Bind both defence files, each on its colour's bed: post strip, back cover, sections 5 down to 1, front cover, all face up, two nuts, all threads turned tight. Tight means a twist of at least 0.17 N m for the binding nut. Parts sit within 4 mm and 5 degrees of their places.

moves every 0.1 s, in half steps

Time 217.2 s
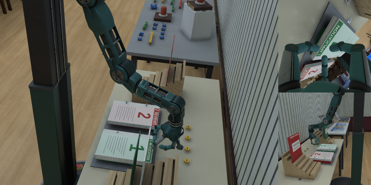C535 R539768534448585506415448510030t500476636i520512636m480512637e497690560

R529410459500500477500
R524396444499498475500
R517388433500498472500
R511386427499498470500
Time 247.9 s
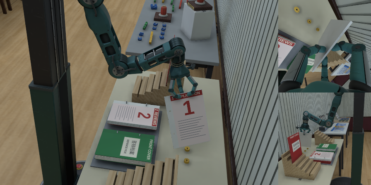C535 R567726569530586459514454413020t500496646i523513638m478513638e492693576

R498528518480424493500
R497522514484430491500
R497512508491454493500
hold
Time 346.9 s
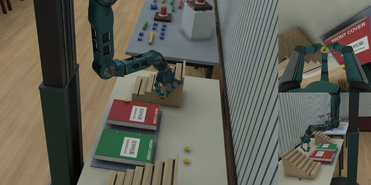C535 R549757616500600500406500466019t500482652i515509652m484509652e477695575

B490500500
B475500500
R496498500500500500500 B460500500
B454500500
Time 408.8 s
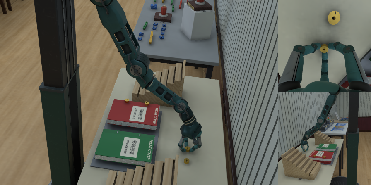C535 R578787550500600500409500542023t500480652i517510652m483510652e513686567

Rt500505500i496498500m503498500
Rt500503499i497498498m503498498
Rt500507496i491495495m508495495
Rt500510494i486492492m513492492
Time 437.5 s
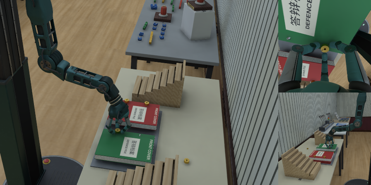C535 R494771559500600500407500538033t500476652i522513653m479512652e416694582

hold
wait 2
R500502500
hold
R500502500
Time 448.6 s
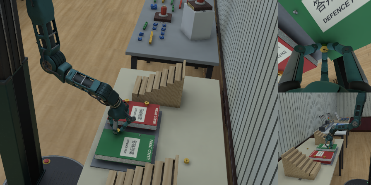C535 R494771559499600500403499477019t500482651i515508652m484509652e420694579

R501500502497584499500t500506498i492495496m510493495
R501500502499570498500t500506498i490494495m512492494
R501500502499542498500t500507497i489494494m513492493
Rt500507497i489494494m511493494
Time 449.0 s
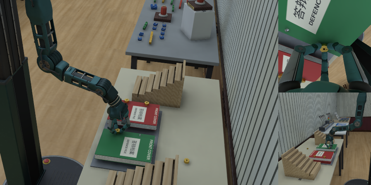C535 R493771559500600500402500518019t500481652i514508652m485508652e416694582

Rt500507497i490495495m509494495
Rt500506498i491496496m508495496
R504500499501498502500t500504498i494497497m506496497
R502500499501490502500t500501499i499499499m501499499
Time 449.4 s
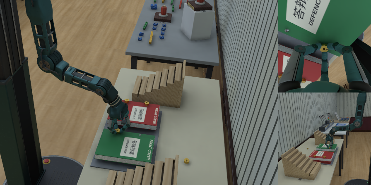C535 R493771559500600501401500517019t500481652i515509652m485509652e416694582

R502500499498478501500t500499500i501500500m499500500
R502500499498458501500t500499500i501501500m499501500
R502498499501436502500t500498500i501501500m499501500
R502498499501414502500t500497500i501501500m498501500
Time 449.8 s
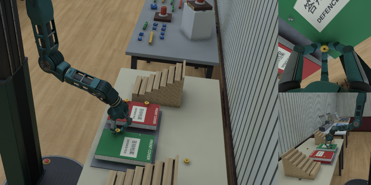C535 R494771559499600500402499481024t500479652i517510652m483510652e418694581

R500500500500400500500t500496500i502501500m497502500
R500500500502394499500t500498500
R501500497502392499500i503502500m497502500
R501500497500390500500
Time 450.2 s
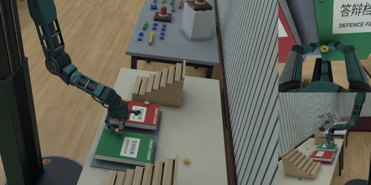C535 R494771559500600500442500418030t500476652i519511652m480511652e427693575

R502500499500390500500t500499500i502501500m498501500
R502500499501390502500i502501500
R500502500501390502500
R500504500501390502500
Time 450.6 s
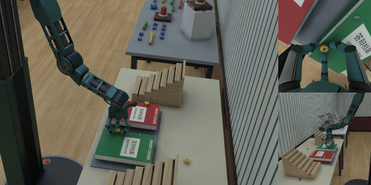C535 R494771559500600499519499402033t500475652i521512652m479512652e440688569

R501502502503400501500
R501500502503438501500
hold
hold
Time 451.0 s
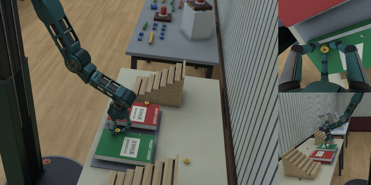C535 R494771559499600501553501415033t500475652i522512652m479512652e449684567

hold
Rt500502500i498499500m502499500
Rt500508500i493496500m507496500
Rt500502500i496498499m504498499
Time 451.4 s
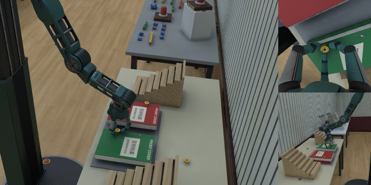C535 R494771559499600500553501415025t500479652i519511652m482511652e449684567

Rt500512495i484491492m516491492
Rt500502500i498499500m499500500
Rt500500501i502501501
Rt500507497i489494495m512493495
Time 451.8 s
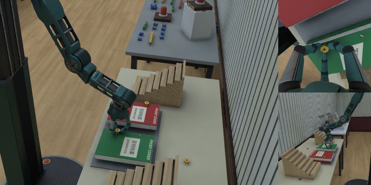C535 R494771559499600500553501415023t500481652i517510652m483510652e449684567

Rt500519489i475486483m526485483
Rt500519489i475485483
hold
Rt500519489i475485482m525485482
Rt500520489m526485482
Rt500520488i474485481m526485481
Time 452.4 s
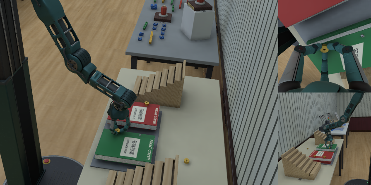C535 R494772559499600500553501415017t500483651i514508651m485509651e449684567

R500498500500504500500t500523486i470483477m530483478
R500498500500518500500t500524485i469482475m531483476
R500498500500534500500i470482476
R500498500499542498500
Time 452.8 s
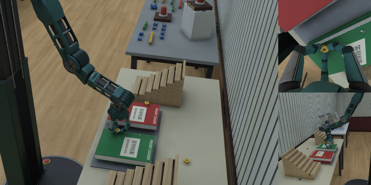C535 R494772559499600500539501408017t500483650i514508651m485508651e447685567

R500498500499544498500
R500498500500544500500
R500498500500544500500
R500498500500544500500
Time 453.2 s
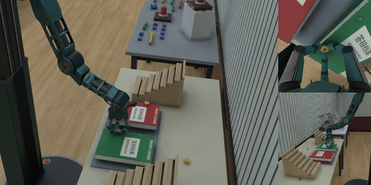C535 R494772559499600500508500400017t500483650i515508651m486508651e442688568

R500498500500544500500
R500498500500544500500
R500498500499544498500
R502498499499544498500t500523487m529484478
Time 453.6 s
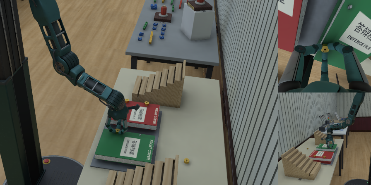C535 R493772560500600500477500403017t500484650i516509651m486508650e436690570

R502498499500544500500
R501498497500544500500
R501498497500544500500
R501498497499544498500
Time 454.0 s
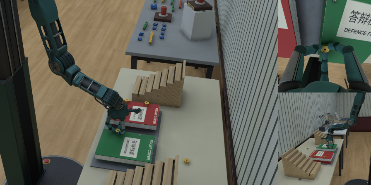C535 R494772560499600500448500414017t500484650i516509651m486508650e430692573

R501498497499540498500
R501498497500526500500i468481475m529485478
Rm529485478
Rm529485478
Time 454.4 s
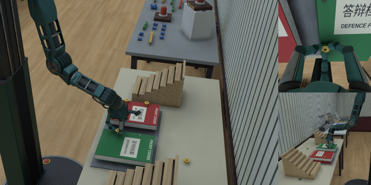C535 R494771560499600501436500423017t500484650i516509651m486508650e427693575

Rt501522487i468481474m530485478
Rt500516491i476486484m522489486
Rt500505498i492495497m507497497
Rt500499500i500500501m499500500
Rt500499500i501500500m499501500
hold
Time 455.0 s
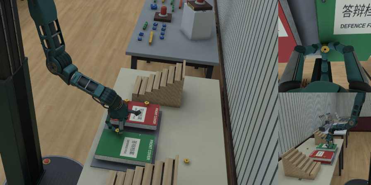C535 R494771560500600501436500423021t500482651i517510652m484509651e427693575

Rt500501499
Rt500501499
hold
Rm502499499
Rt500502499
hold
Rt500496502i499499501m498501501
Ri498499501
Rm498501501
Ri496498500m498501501
Rt500511495i486492492m513492493
Rt500522489i474485482m526485483
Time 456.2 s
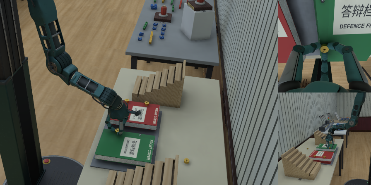C535 R494771559500600500436500423022t500479652i515509652m483510652e427693575

Rt500528484i467481473m533481475
Rt500525486
Rt500518490i475485481m525486483
Ri474485481m526485482
Rt500521488i471484478m529484479
Rt500523486i468482474m532482476
Rm532482476
R498498501500502500500m532482476
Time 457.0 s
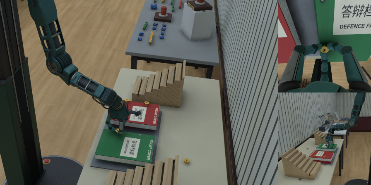C535 R494772559499600500436500424017t500483650i514508651m485509651e427693575

R498498501500512500500m532482476
R496498501500524500500
R497498503500528500500
R497498503500528500500
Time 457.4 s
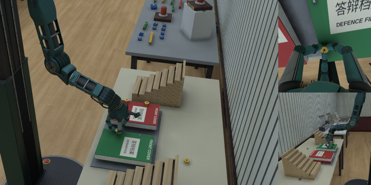C535 R494772559500600500424500435017t500484650i513508651m484509651e425693576

R499498503500530500500t500522487i469483475m533482475
R499498503500530500500
R497498503500530500500i470484475m533482475
R497500503500532500500i469484476m533482475
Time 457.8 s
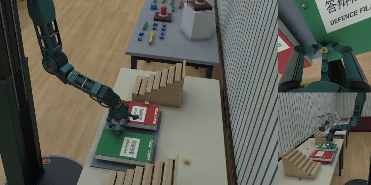C535 R494771559499600500413500451017t500483650i513508651m484509651e422694578

R500500504500532500500i469484476m533482475
R500498504499530498500i469484476m533482474
R501498504499518498500i470484476m532483475
R505500502500508500500t500525486i470485476m531484476
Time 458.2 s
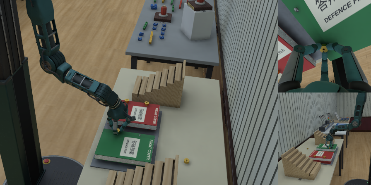C535 R493771559500600500406500465016t500481651i513507651m486508650e420694579

Ri470485476m530484476
Ri470485476m530484476
Rt500518491i478489485m523488485
Rt500506498i493496497m507496497
Rt500499500i501500500m499500500
R505500502t500499500
Rt500498499i501500499m499501499
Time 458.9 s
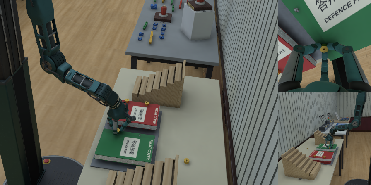C535 R493771559499600500406500465021t500480651i515509652m484509652e420694579

Rt500497499i501500499m499500499
Rt500497500i502501499m498501499
Rt500499501
hold
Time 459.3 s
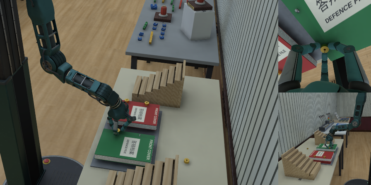C535 R494771559499600500406500466026t500478651i518510651m481511650e420694579

Rt500501500
hold
Ri499500500
hold
R500494500t500498501i503502501m498501501
R498474501
R498452501498496501500
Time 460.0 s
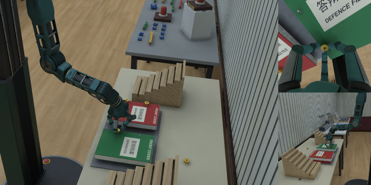C535 R494768559500600500406500466030t500476652i520511651m480512651e419694579

R500434500492480501500t500498501i503502501m498501501
R504430499483460500500m498501501
R505446496477444500500t500498501i502501501m498501501
R505466496475432501500t500498500
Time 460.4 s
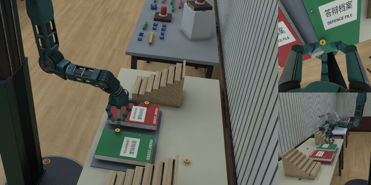C535 R494755558502599487421493439034t500475653i522513652m478513652e418694580

R505484496473428502500i501501500m498501500
R506492493472426500500
R504500494474426499500
R503504492475426501500
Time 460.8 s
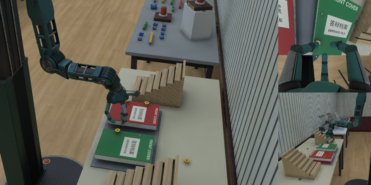C535 R496754557514595471463478410037t500473652i523513652m477513652e419694580

R505506492475428501500
R505508492475428501500
R505510492477426500500
R505510492477426500500
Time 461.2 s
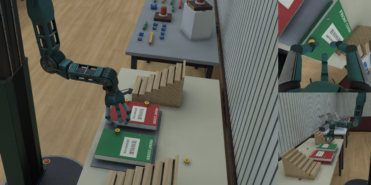C535 R497756555530589466513461409037t500473652i523513652m477514652e420694580

R505510490477426500500
R505510490477426500500
R507510489477426502500
R507508489477426502500
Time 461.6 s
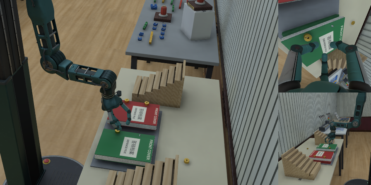C535 R499758553547584473557448436037t500473652i523513652m477514652e420694580

R507508489477426502500
R507508489477426502500
R507508489478426504500
R507506489478426504500
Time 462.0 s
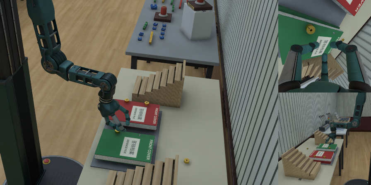C535 R500759551556582488580443483037t500473652i523513652m477514652e421694579

R507506489478426504500
R505506490478426504500
R507504489479426506500
R507504491479426506500
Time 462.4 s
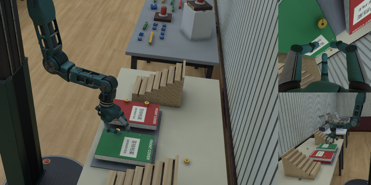C535 R501760549555583506577447535037t500473652i523513652m477514652e423694578

R507504489479426506500
R507504489477426507500
R507502489477426507500
R507502491478426508500
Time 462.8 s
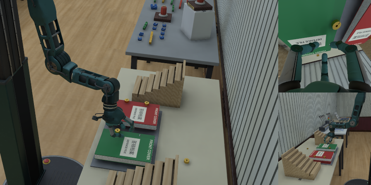C535 R502761547544588519548459578037t500473652i523513652m477514652e426693576

R507502489478426508500
R507502491478426508500
R507502491478426508500
R507504491477426507500
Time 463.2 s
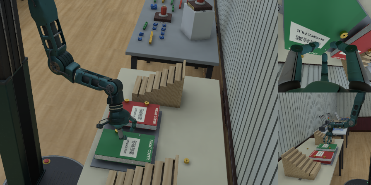C535 R504762545526594524501475597037t500473652i523513652m477514652e429692575

R507504491475426507500
R507502491476426509500
R508502493474428510500
R508506493473430508500
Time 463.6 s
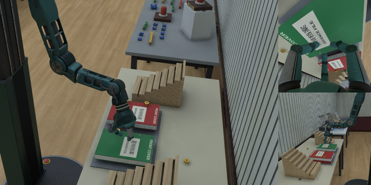C535 R505763543509598515452491587037t500473652i523513652m477514652e431692574

R507506495475434507500
R507504495478440508500
R505504496481452507500
R503502497487466505500
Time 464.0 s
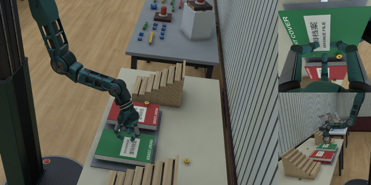C535 R506764541500600502422499562037t500473652i523513652m477514652e432692575

R502502499494482500500
hold
R500500500500500500500
hold
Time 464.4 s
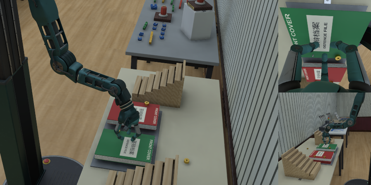C535 R506764541500600500419500558037t500473652i523513652m477514652e432692575

hold
B501500500
B507500500
B518500500
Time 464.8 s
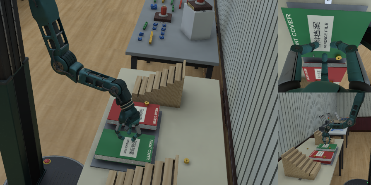C535 R507764541500600500419500559037t500473652i523513652m477514652e433692575

B532500500
B543500500
B553500501
B560500501
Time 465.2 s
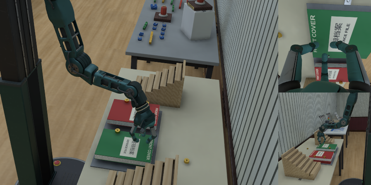C535 R527764538500600500419500559037t500473652i523513652m477514652e449692572

B565500501
B566500500
B565500500
B562500500
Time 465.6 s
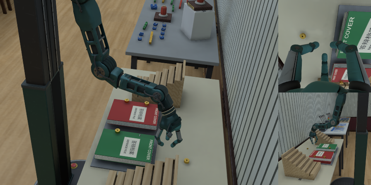C535 R554764534499600500419500558037t500473652i523513652m477514652e477692568

B557500501
B549500501
B538500500
B526500500
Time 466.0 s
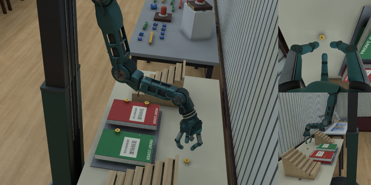C535 R574764532499600500419499558037t500473652i523513652m477514652e498692565

B513500500
hold
hold
hold
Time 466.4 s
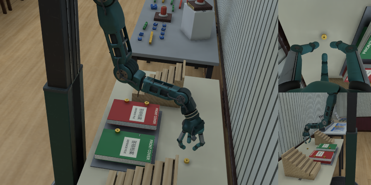C535 R575764532500600500419500558037t500473652i523513652m477514652e501692565

hold
hold
R503522497
R500542496
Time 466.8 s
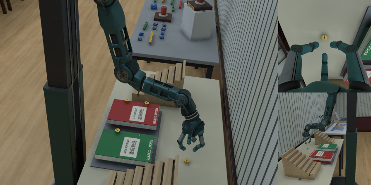C535 R575767531499600500419499558037t500473652i523513652m477514652e501691565

R499562496
R501572497
R500572500
R502560499
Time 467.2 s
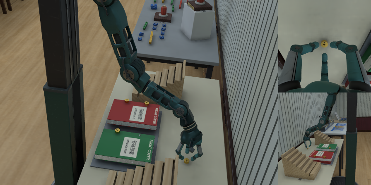C535 R575781531499600500419499558037t500473652i523513652m477514652e508689562

R500542500
R500526500
R498514501
R498508501
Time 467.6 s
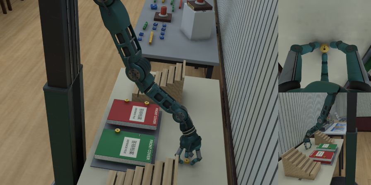C535 R575786531500600500419500558037t500473652i523513652m477514652e513687560

hold
hold
hold
Rt500505500i496498500m504498500
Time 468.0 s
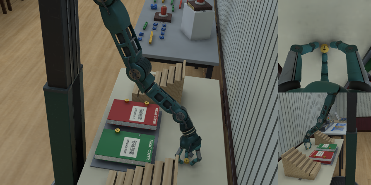C535 R575787531500600500419500558037t500473652i523513652m477513652e514686560

R500500500t500511500i491495500m509495500
Ri491495500m510494500
R502500499t500502499i496498499m504498499
Rt500505497i492495496m508495496
